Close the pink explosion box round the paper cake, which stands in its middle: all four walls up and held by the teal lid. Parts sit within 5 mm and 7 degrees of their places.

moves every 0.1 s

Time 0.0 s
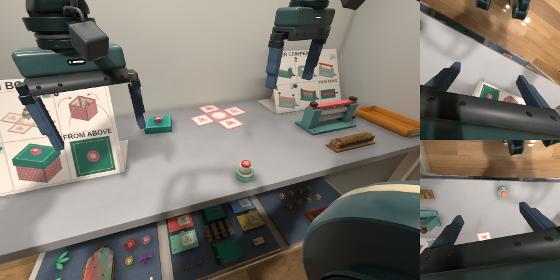C533 R540528354501600500417501444110e593500308 L453540316500600499416500445110e411498256

hold
hold
R502500500500502500500
R504501500500504501500
R506502500500506501500
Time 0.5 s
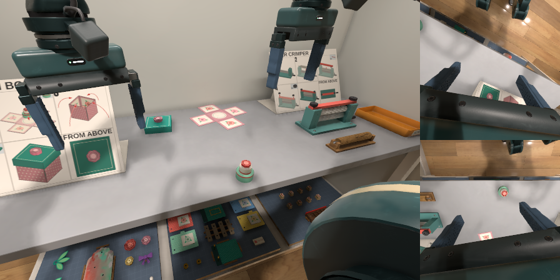C533 R541528354500600500415500448110e593500307 L453540316500600499416500445110e411498256

R508502500500508501500e506503495
R510503500500511502500e508504493
R512504499500513503500e510506493
R514505499500515503500e511509493
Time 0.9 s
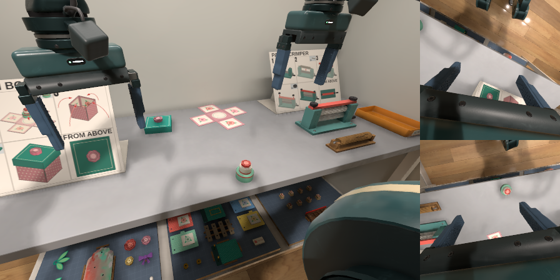C533 R545529353497600500408497461110e597502305 L453540316500600499416500445110e411498256

R514506500500517503500e512510493
R514508499499518504500e513512493
R514510499498519505500e513514492
R514512499497521505500e513516493
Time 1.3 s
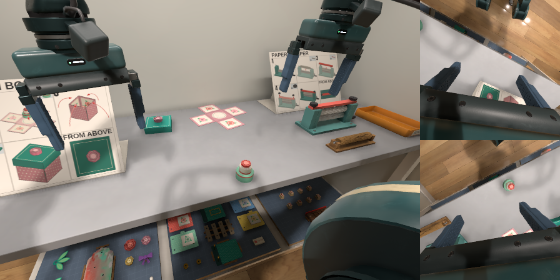C533 R552534353490599501401490492110e603508302 L453540316500600499416500445110e411498256

R512513498497522505500e513517493
R509515498496522506500
R507517498495522506500
R504518499494522506500e509522499
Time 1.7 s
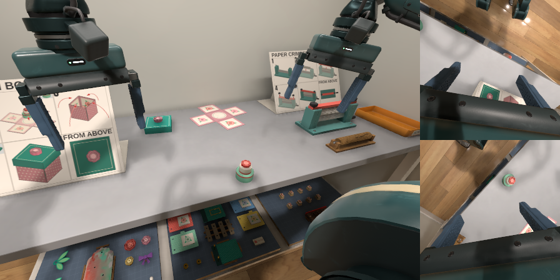C534 R556541352481598499405482526110e608517300 L453540316500600499416500445110e411498256

R500518499493522506500e508523500
R495519498493522506500e506524503
R491519498492521505500e504524505
R488518499491520505500e501522508
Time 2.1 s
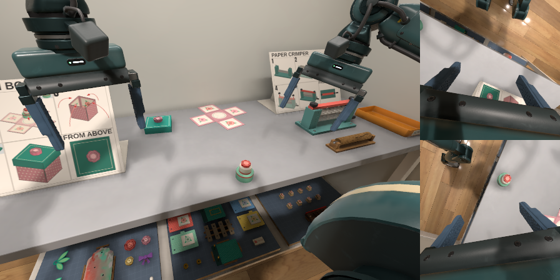C533 R553549352471596496421479558110e611527301 L453540316500600499416500445110e411498256

R484517499491520504500e499524511
R480514498491519503500e497522513
R477512497491517503500e496518513
R475511497492517502500e495515514
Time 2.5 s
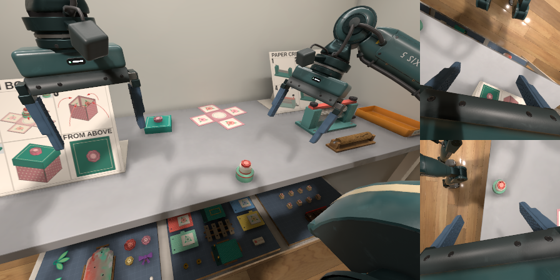C534 R546555351465594492439484578110e610536306 L453540316500600499416500445110e411498256

R473509497492516501500e492512515
R472506496492515500500
R473504495493514499500
R474502495494514498500e489504516
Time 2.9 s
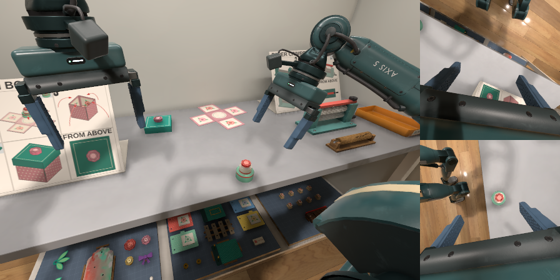C534 R532558349464593490461495592110e606541313 L453540316500600499416500445110e411498256

R475501494495514497500e488499515 Le500498500
R476500494496513496500e487497514
R475497493497514496500e487493515 Le501500500
R478497493497513496500e488491512
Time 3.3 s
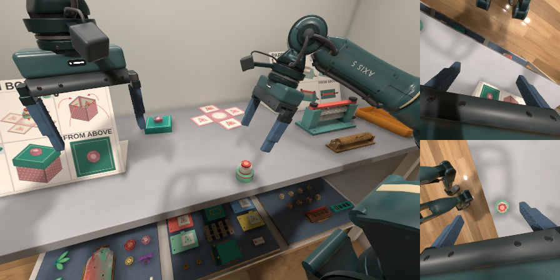C534 R522558346467594492480502598110e600540319 L453540316500600499416500445110e411498255

R483497494498513496500e489491510
R485498494499512496500e489489509
R487497495500511496500e491488507
R489497496500511496500e492488506
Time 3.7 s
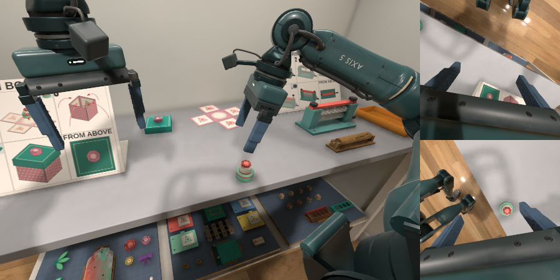C533 R516557344473596496499504600110e596535323 L453540316500600499416500445110e411498255

R491497496501510496500e493489505
R493497496501509497500e494489503
R495498497501508497500e495489502
R496498498501507497500e496491502
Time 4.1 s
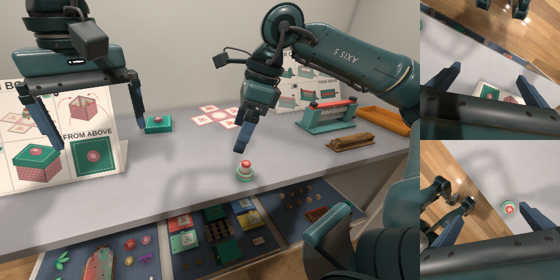C533 R513555343477597501513502599110e593530325 L453540316500600499416500445110e411498255

R496498498501506498500e497492501
R498499499501505499500
R499499499501504499500
hold
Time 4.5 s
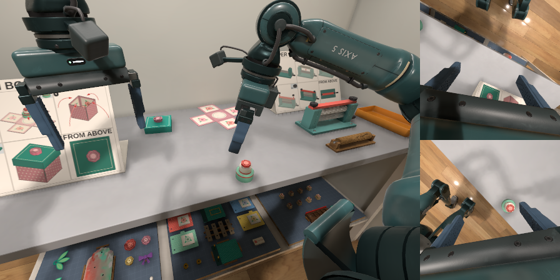C533 R512555342479598504519500598110e592528325 L453540316500600499416500445110e411498255

R499500500500501500500
hold
R500500500
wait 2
B500499500
B500497500
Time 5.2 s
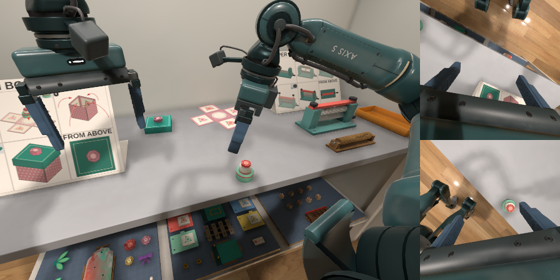C533 R512555342479598504520500598110e592527325 L453540316500600499416500445110e411498256

B500493500
B500490500
B500487499
B500484499
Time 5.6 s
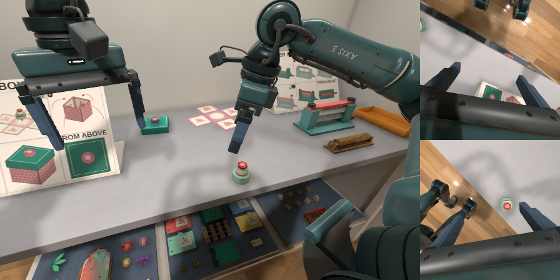C533 R512555342479598504520500598110e592527325 L453540316500600499416500445110e411498255

B501480499
B501477500
B500475500
B500473499
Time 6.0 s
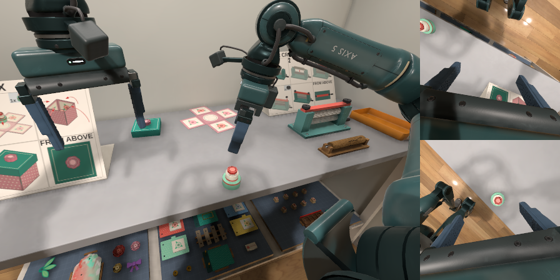C534 R512555342479598504520500598110e592527325 L453540316500600499416500445110e411498255

B501470499
B501468499
B500467499
B500465499
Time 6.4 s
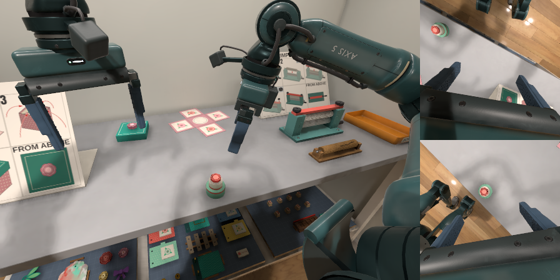C534 R512555342479598504520500598110e593527326 L453540316500600499416500445110e413498256

B501464499
B501463499
B501462499
B500461499
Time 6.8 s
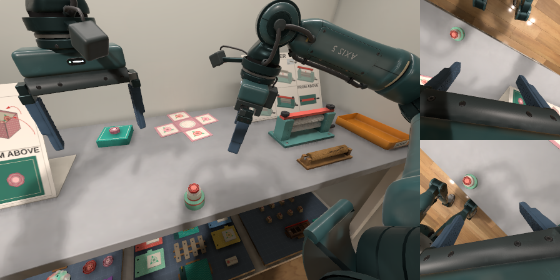C533 R512555342479598504520500598110e592527325 L453540316500600499416500445110e411498256

B500461498
B501461498
B501462499
B501462499
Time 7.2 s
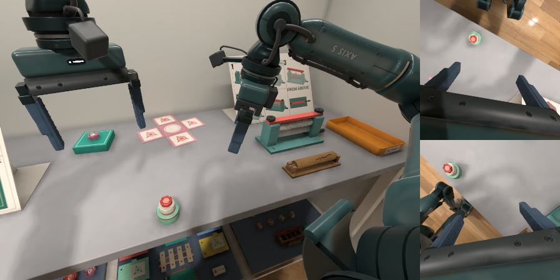C533 R512555342479598504520500598110e593527326 L453540316500600499416500445110e413498257

B500463499
B500465499
B501467499
B501468499
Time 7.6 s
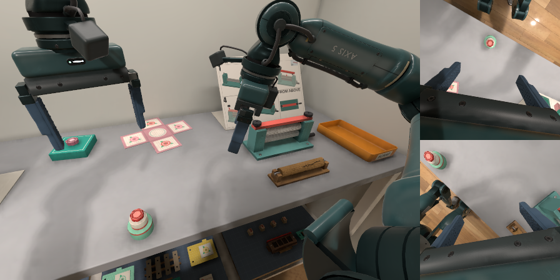C534 R512555342479598504520500598110e593527326 L453540316500600499416500445110e413498257

B501470499
B500472499
B500475499
B500477500
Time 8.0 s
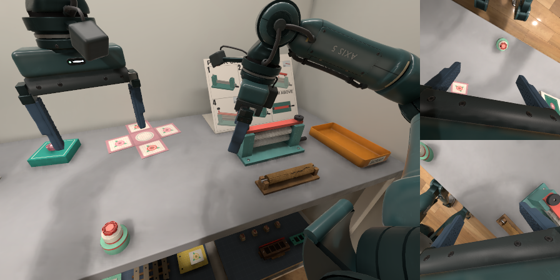C534 R512555342479598504520500598110e593527326 L453540316500600499416500445110e412498256

B501480500
B501483499
B500486499
B500490500
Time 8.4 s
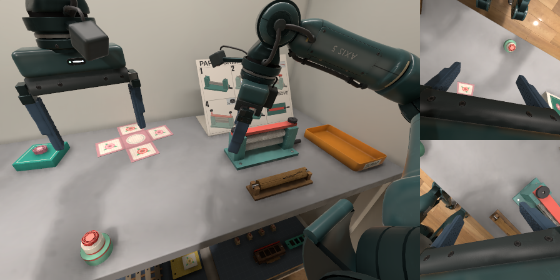C534 R512555342479598504520500598110e592527325 L453540316500600499416500445110e411498255

B500493500
B500496500
hold
hold
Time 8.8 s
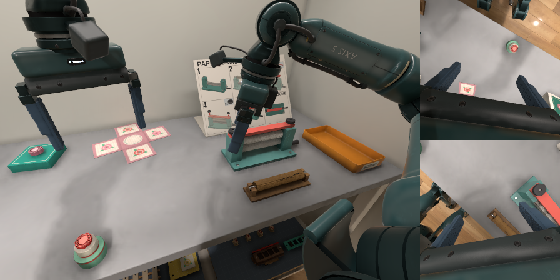C534 R512555342479598504520500598110e591527325 L453540316500600499416500445110e411498255

hold
hold
hold
R488504503498506501500 L490504507502493495460
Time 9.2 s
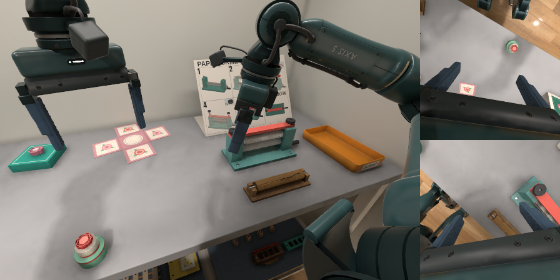C533 R511555342479598504521500598110e591527325 L452540316501600500417501444110e411498256

R475508506495512501500 L479508514503485488460
R460513510492518501500 L465513522503477481460
R450516513490523502500 L458515528502471476460
R445518515489525501500 L455517530500468473460
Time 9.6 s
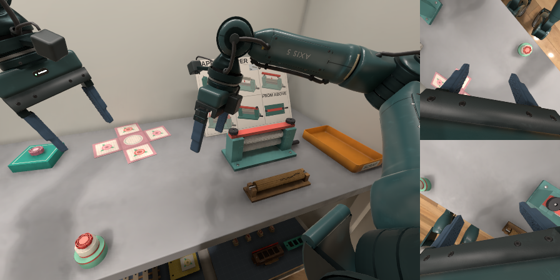C533 R496560346478598499545511589110e579523333 L439545325525596508441522422079e399507252

R446519516490524500500e452490519 L456518529498469472460
R448521518493521499500e450492516 L461523525495470471460
R449523521495517497500 L469529519493471471460
R451525523497514496500 L480540511490473472460e479539488
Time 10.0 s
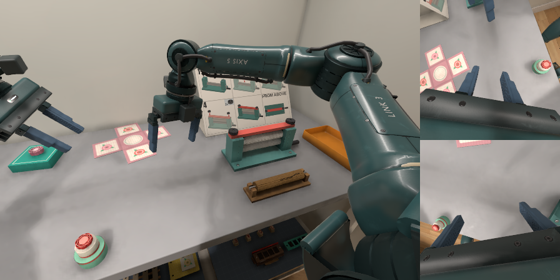C534 R470570355481598493572519567110e556520340 L421557336561576523502528404039e388523250

R453526524499511495500 L492549501489476474460e479538485
R455528526501508493500 L504553492489480478466
R457529527502506492500 L511552487490484481500
R461526525503505493500 L512540488493489487500
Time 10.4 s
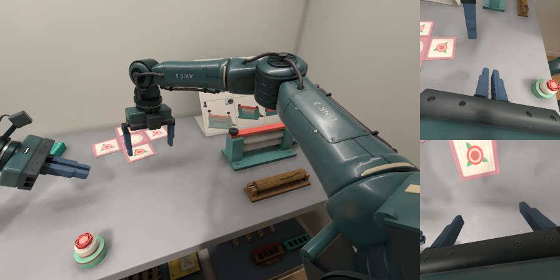C534 R451582366491599496581510558110e529524341 L423579332575558532535506406003e380540242

R466524523503504494500 L509527491495493491500
R471521521503502494500 L506516494497496495500
R476517517503502495500 L502509497498498498500
R482512513502502497500
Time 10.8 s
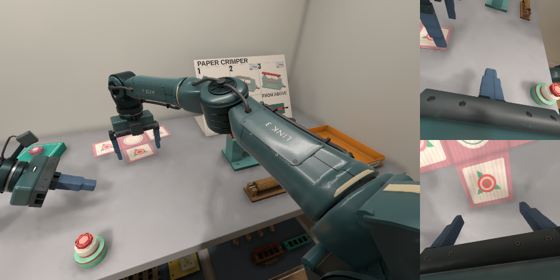C534 R440590373498600499584502555110e504533333 L425585330577555534540500408000e378546238

R491506507
R497502502501500499500
hold
hold
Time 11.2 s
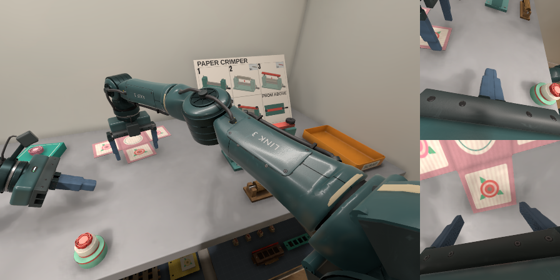C533 R437591374500600500584500554110e496536328 L425585330577555534540500408000e378545238

R503506502501499501500
R506512503
R505515503
R503514501
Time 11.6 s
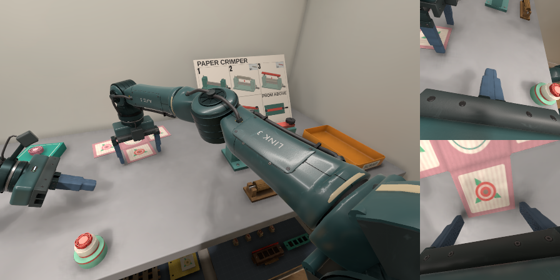C534 R439597375499600500584500555110e500537331 L425585330577555534540500408000e378545238

R501510500
R501506500
hold
R500504500
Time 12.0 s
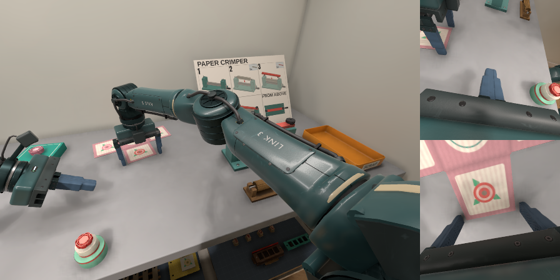C533 R439598375500600501584500555110e500538332 L425585330577555534540500408000e378545238

R500504500499499500497
hold
R499504500500500501497
hold
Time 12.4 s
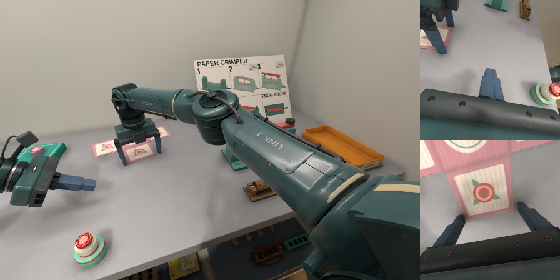C533 R439598376500600501584500555105e500538332 L425585330577555534540500408000e378545238

R499504499499500500497 L500500501
hold
R499504499499499500497
hold
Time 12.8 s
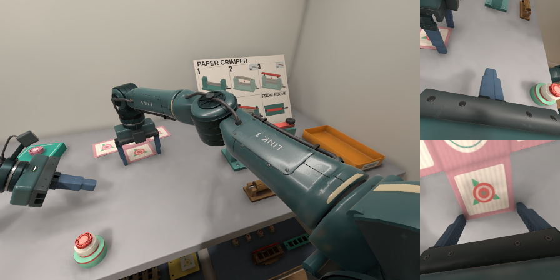C533 R439598376500600500584500555101e500539331 L425585331577555534540500408000e378545239

R499504499500500501497
hold
R499504499500500500497
hold
